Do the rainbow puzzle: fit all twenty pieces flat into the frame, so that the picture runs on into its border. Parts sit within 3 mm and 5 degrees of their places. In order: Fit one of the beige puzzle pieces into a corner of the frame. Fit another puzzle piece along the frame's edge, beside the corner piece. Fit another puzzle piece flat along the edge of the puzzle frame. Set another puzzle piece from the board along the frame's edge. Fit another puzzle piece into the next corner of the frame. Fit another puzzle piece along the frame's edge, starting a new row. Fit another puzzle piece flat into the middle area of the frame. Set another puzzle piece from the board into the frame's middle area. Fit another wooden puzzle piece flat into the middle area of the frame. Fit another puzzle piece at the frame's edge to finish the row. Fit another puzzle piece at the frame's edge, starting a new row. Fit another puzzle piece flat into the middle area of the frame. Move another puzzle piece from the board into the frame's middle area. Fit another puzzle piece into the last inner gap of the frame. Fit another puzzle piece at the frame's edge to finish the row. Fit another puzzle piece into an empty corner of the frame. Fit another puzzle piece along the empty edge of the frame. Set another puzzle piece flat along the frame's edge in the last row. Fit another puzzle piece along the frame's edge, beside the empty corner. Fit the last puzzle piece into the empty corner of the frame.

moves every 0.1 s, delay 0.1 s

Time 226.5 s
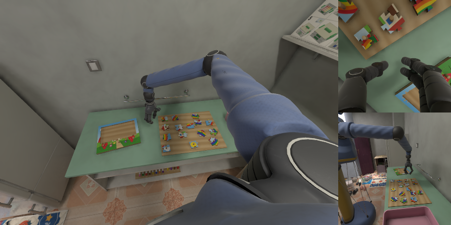C546 R470708436500600500453500412032t500472677i515526678m485526678e560570400 E469545

R541500524501501500500
R533504518
R523507512
R511507506
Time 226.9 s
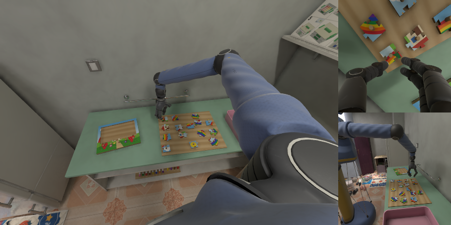C546 R485710445500600500453500412032t500472677i515526678m485526678e568570399 E469545

R503506501
R500503498
hold
R500498498500501500500
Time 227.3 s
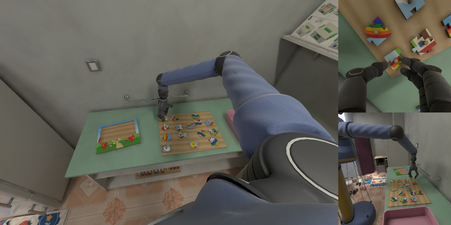C546 R488713447500600500453500412032t500472677i515526678m485526678e569571399 E469545

hold
hold
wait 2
R499498499
R498498499
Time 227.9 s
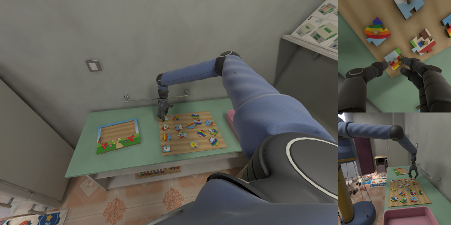C546 R488713447500600500452500412032t500472677i515526678m485526678e569571399 E469545

hold
hold
hold
R500503498t500505500i500494500m500494500
R499507497
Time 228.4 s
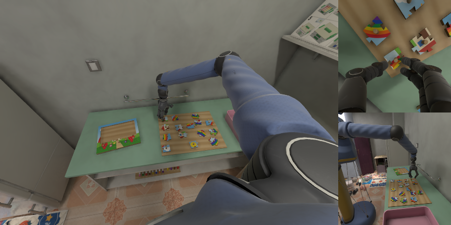C546 R488713447500600500452500412032t500472677i515526678m485526678e568572399 E469545

R499509497t500505500i500494500
R499508499t500505500i500494500m500494500
R499505499t500505500i500494500m500494500
R499502498t500505500i500494500m500494500
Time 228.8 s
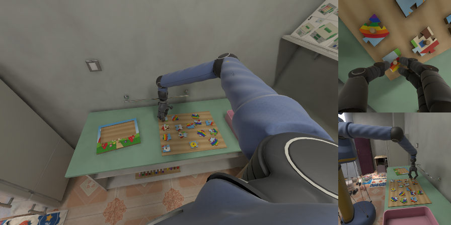C546 R487717446500600500452500412020t500478676i515520678m485520678e567574398 E469545

R500500498t500505500i500494500m500494500
Rt500505500i500494500m500494500
Rt500505500i500494500m500494500
Rt500501500i500494499m500494499
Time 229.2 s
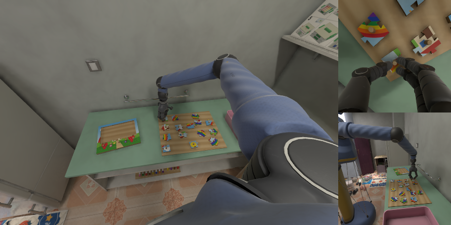C546 R487718446500600500452500412007t500484677i515513679m485513678e567575398 E469545

Rt500502499i500497499m500498499
Rt500506497i500495497m500497498
Rt500510496i500493497m500496498
Rt500510496i500492497m500495498
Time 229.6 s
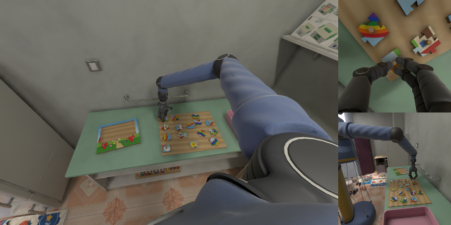C546 R487718446500600500452500412002t500485676i515512678m485508677e567575398 E469545

Ri500491497
hold
Ri500490496
hold
R500497499
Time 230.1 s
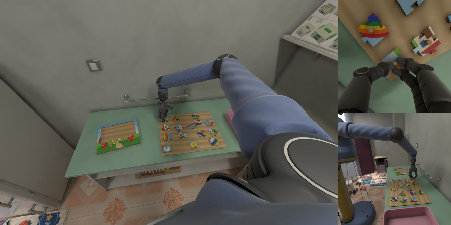C546 R487718446500600500452500412000t500487676i515512678m485504676e567575398 E469545

R500490499
R497481497
R486476491e493489503
R473476484e484490504
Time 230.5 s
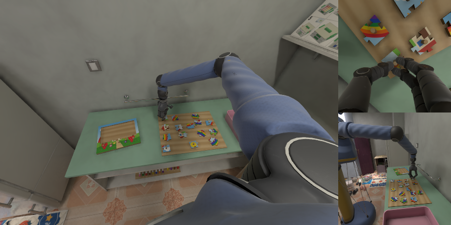C546 R485712445500600500452500412000t500487676i515512678m485504676e567571399 E469545

R460484477500499499500e473498504
R452493473e466504503
R448498471500499500500e461507503
R449498470e463507501
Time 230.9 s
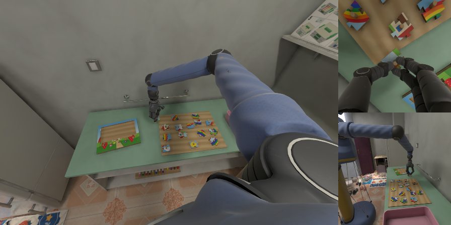C546 R465708434500600500453501412000t500487676i515512678m485504676e555570400 E469545

R449498470500499500500e460508500
R449498470e457507499
R450499470500499500500e456507498
R450498471
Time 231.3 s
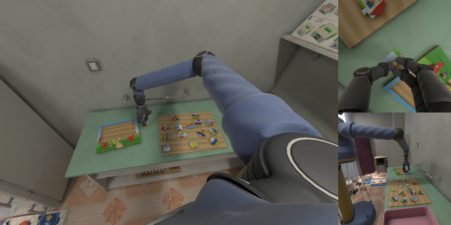C546 R446708423501600500454501411000t500487676i515512678m485504676e542572400 E469545

R453499472
R458500475
R467504480500499501500
R477506485
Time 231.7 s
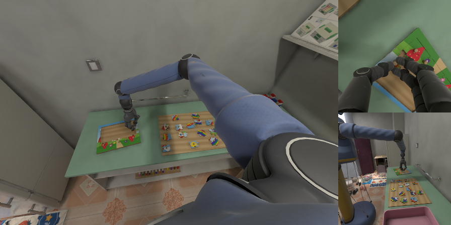C546 R427708412500600500454500411000t500487676i515512678m485504676e525574398 E469545

R488507492
R495506497
hold
R500500498
